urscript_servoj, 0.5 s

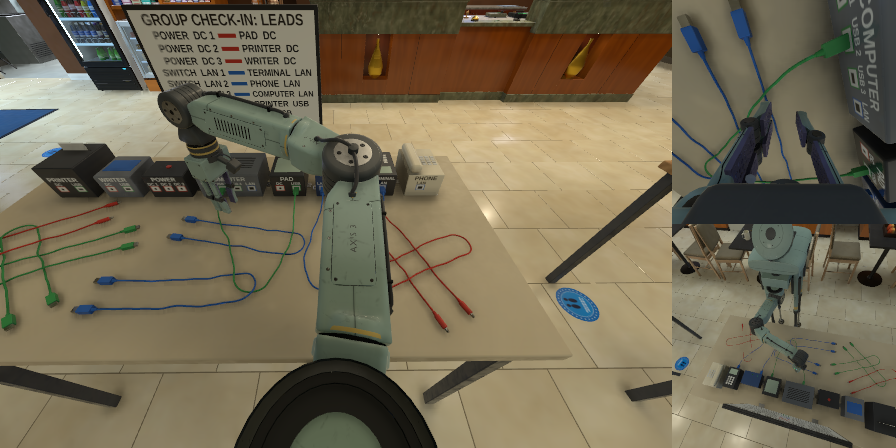R joints 10 103 -86 78 102 -97 2, 735 295 869, 0 -1 -100, 92 -38 0, 31. Torso joints 563. Base. Head 0 46. Camera 237 0 1294, 70 0 -72, 0 -100 0
servoj([0.1707, 1.8030, -1.5020, 1.3571, 1.7849, -1.6934, 0.0299])
rq_move(189)
set_torso([0.563])
set_base([0.000, 0.000, 0.0000])
set_head([-0.0013, 0.8010])

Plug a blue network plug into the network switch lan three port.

servoj([-0.1227, 1.7885, -1.5392, 1.0799, 1.7417, -1.6985, -0.2381])
set_base([0.000, 0.000, -0.0001])
set_head([0.0006, 0.8008])
